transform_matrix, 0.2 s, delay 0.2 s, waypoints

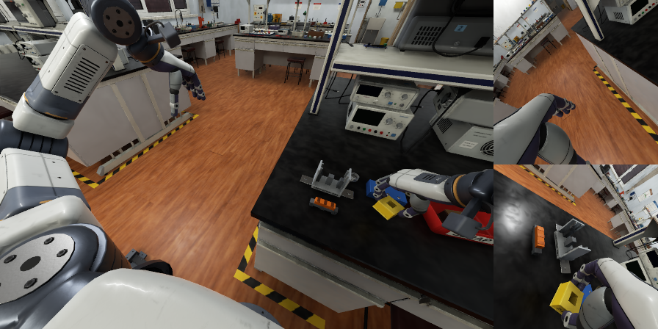R 498 -197 79, 17 -13 -98, 63 77 0, 38, tips 15 19 124, 23 72 125, 6 72 125, -10 41 58, -21 39 53. L 466 391 243, 0 0 -100, -100 0 0, 96, tips 15 12 123, 21 -106 124, 4 -106 125, -13 -107 122, -28 -104 102. Base. Camera 123 35 449, 64 32 -70, 44 -90 0
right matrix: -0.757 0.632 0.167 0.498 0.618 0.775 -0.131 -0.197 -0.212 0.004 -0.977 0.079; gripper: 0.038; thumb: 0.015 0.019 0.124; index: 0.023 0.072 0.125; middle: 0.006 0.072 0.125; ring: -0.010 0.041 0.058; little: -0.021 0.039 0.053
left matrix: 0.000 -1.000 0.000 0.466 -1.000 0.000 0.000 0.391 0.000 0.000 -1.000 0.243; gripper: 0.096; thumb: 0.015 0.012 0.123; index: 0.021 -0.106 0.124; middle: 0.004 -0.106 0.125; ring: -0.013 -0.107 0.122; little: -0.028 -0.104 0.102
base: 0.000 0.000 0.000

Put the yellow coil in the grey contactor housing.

right matrix: -0.579 0.806 0.123 0.512 0.788 0.592 -0.168 -0.159 -0.209 -0.001 -0.978 0.112; gripper: 0.024; thumb: 0.018 0.044 0.118; index: 0.022 0.059 0.122; middle: 0.006 0.061 0.121; ring: -0.010 0.041 0.057; little: -0.021 0.040 0.051
left matrix: 0.000 -1.000 0.000 0.467 -1.000 0.000 0.000 0.392 0.000 0.000 -1.000 0.242
base: 0.000 -0.001 0.000
